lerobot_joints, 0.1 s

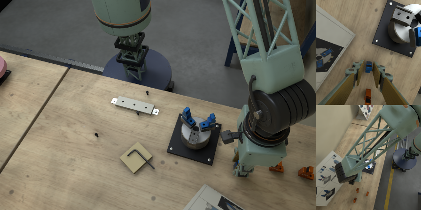R joints 47 61 72 0 47 122, 692 -699 44, 0 0 -100, -20 98 0, 30. Torso joints 220. Camera 582 -992 778, -22 48 -85, 95 32 -6
{"j1.pos": 46.5, "j2.pos": 61.1, "j3.pos": 72.2, "j4.pos": -0.2, "j5.pos": 46.8, "j6.pos": 121.8, "grip.pos": 17, "t1.pos": 220.0}

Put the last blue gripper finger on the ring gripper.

{"j1.pos": 46.6, "j2.pos": 60.9, "j3.pos": 72.8, "j4.pos": 0.0, "j5.pos": 46.1, "j6.pos": 121.6, "grip.pos": 17, "t1.pos": 220.1}
